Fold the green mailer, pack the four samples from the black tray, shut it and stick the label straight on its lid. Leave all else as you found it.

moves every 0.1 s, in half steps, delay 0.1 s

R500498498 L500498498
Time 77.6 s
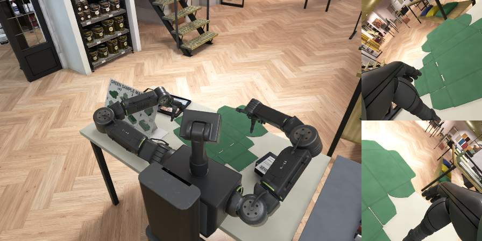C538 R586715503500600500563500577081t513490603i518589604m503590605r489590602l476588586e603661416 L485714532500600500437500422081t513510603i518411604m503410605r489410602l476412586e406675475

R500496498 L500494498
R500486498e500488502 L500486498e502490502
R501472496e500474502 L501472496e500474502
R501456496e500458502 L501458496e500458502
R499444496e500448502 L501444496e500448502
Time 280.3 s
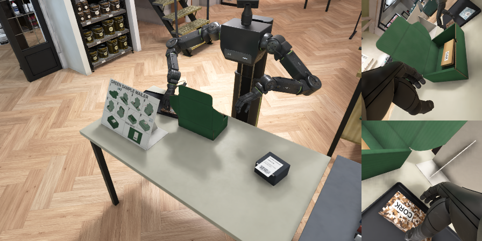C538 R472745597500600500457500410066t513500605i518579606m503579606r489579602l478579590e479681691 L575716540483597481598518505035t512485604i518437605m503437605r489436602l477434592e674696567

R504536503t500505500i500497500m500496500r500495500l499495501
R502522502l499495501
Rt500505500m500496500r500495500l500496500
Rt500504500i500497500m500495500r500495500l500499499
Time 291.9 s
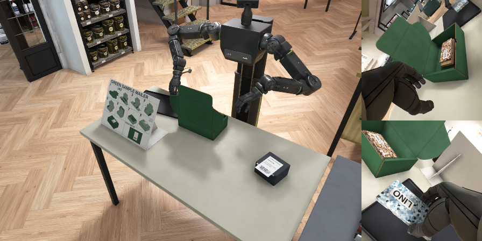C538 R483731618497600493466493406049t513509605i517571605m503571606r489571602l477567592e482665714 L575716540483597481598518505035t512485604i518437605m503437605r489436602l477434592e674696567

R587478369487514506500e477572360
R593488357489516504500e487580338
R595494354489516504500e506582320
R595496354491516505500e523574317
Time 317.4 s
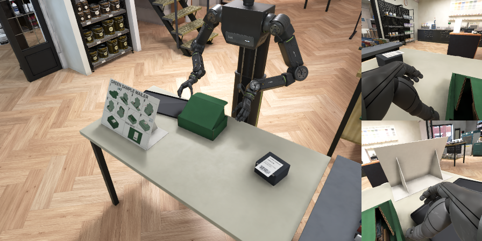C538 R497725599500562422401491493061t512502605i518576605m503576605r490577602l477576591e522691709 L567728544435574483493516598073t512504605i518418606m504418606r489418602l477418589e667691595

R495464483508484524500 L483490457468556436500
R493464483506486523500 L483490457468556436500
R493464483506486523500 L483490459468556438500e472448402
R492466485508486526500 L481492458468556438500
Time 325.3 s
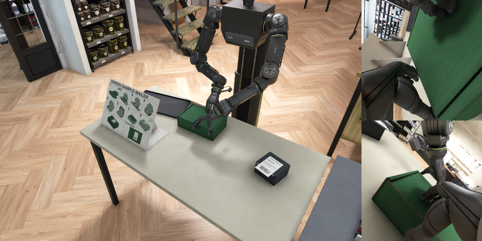C538 R539737567490597477460475412066t513500604i518577606m504581605r490579602l477580590e522695667 L519740527472588463581500441075t512505605i517417605m504417606r489417602l476417588e609668555

Rm500490500
Rm500489500
Ri500498500
Rm501488500 Li501499500
hold
Rm501487500
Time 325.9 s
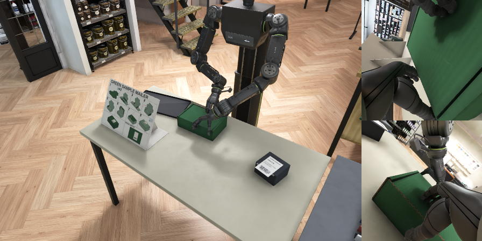C538 R539738567489596476460474412067t513500604i517577605m503581605r490579602l477580590e522695668 L518740527472588463581500441075t512505605i518417605m504417606r489417602l476417588e609668555

hold
R501508504i501499500m501486500 L502496502
R501498506 L502484502
R501482506t500505500i500496500m500490500r500497500l500498501 L502468502t500498500i500502500m500502500r500503500l500502501
R497454508502498500500t500510500i500491500m500490500r500491500l500492502 L504440503t500493500i500508500m500508500r500509500l501507503
R488428510500496502500t500514500i500487500m499491500r500487500l500489502 L509418506502498500500t500489500i500512500m500511500r500512500l501510503
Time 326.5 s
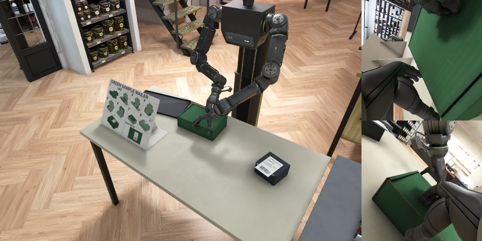C538 R539737568490597477460475412059t513502604i518575605m504573605r490578602l477579590e522695668 L518737527472588462581500441073t513504605i518418605m504418605r489418602l476418589e610667554

R471412517495490505500t500513500i500488500m500489500r500488500l500489501e447478513 L521408508506494503500t500490500i500511500m500512500r500512500l501511502
R451412528492484509500t500505500i500498500m500498500 L533408512509490506500t500491500i500505500m500505500r500505500l500504501e564448458
R427420538488478512500t501516498i499493499m500495500r500494500l500494500 L546414514513486506500t500498500i500504500m500505500r500504500l500503500
R411428546485474516500t500501500i500497500r500497500l500498500 L554422517517484509500t500498500i500503500
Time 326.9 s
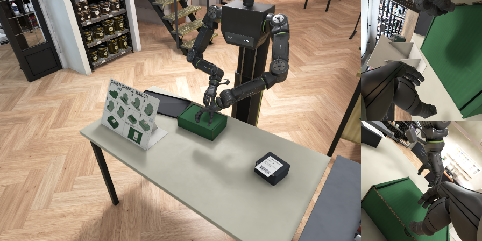C538 R535725569489596475464472411036t513515604i518564605m503564605r490565602l477567592e515693670 L521725528472589463582502443051t513493605i518429606m504430606r489430602l477429592e618660548

R400432550483472517500t500503500i500497500m500498500l500498500 L562428518519482509500t500499500
R398434554483470517500t501515496i500490498m500494499r500499500 L564430519521480510500
R396436553483470517500t500501500i500499500m500499500 L566430519521480510500t500498500
R396434553483470517500t499496501i500502501e416402589 L566430519521480510500t500494499i500504499m500502499
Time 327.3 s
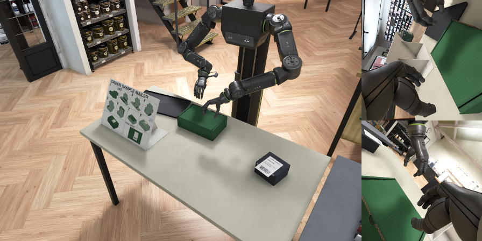C538 R521714576485593465480463409026t513522604i518559605m503562605r490562602l477564592e501684682 L530714530471591469587511452047t513491605i518432606m504432606r489432602l477430592e631654543

R396436553481468517500e427396587 L566432519521482510500t500500499i500501500m499500500
R396436553481468519500e437392585 L566432517521482510500t500496500i500503500m500501500
R396436553481468519500 L566432517521482510500t500501500i500498500m500499500
R396434553483470519500 L566432519519480509500
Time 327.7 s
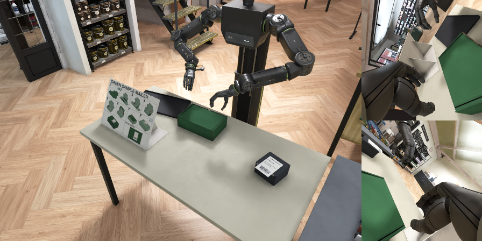C538 R502703585483586452502452412030t512518605i518561606m503561605r490561602l476564592e489668697 L541702533469592477591522465042t513488604i518434605m503433605r489432602l477430592e645649543

R394436553483470517500 L566432519519480509500i500498500
R394436553483470517500 L566432519519480509500t500501500
R394436553481470517500 L564432517521482510500
R394436553481470517500 L564432517521482510500
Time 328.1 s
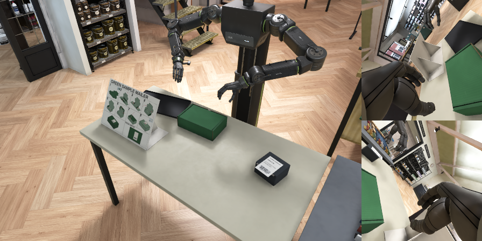C538 R485693593483579442521445419031t512518605i518561606m503561605r490561602l476564592e483652708 L551691536467593482593529477044t513488604i518432605m504432605r489432602l477430592e658644545

R394434553481470517500 L564432517521482510500
R393436555483470517500 L566432519521480510500
R395436555483468517500 L566432519519480509500
R398438554483468517500 L566434519519480509500
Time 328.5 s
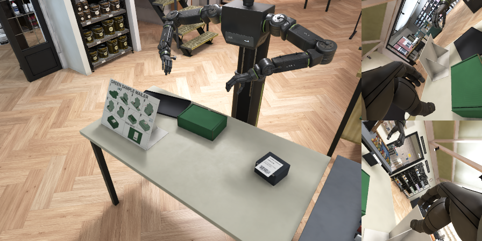C538 R468683601486572431539440430031t512518605i518561606m503561605r490561602l476564592e482640713 L561680538463592489593536491044t513489605i518432605m504432605r489432602l477430592e670638549

R400440552483470517500 L562436517519482509500
R407444547485472518500 L558440516519484509500
R424454540487478514500 L547450512515486509500
R444464529490484511500 L535464510511490506500
